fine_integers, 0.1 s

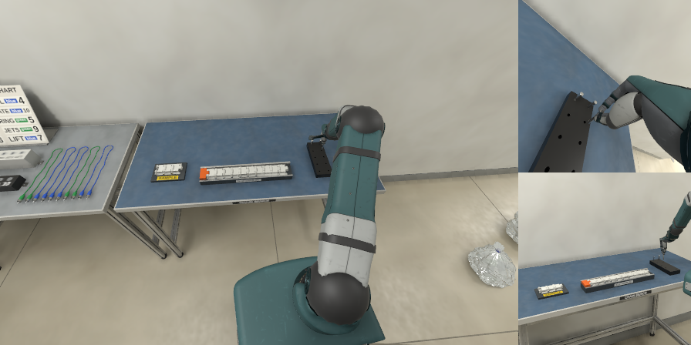R 714 -301 963, 10 -11 -99, 92 -36 13, 0, tips 15 38 124, 16 58 126, 7 44 66. Base. Camera 14 158 1713, 60 -12 -79, -19 -98 0
71408,-30133,96289,24715,16859,276,0,1525,3778,12438,1574,5811,12566,652,4412,6592,0,0,0

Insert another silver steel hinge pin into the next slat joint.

69389,-25761,97793,20262,19922,-2603,0,1614,4628,12183,1673,5056,12340,650,4508,6437,1,1,1
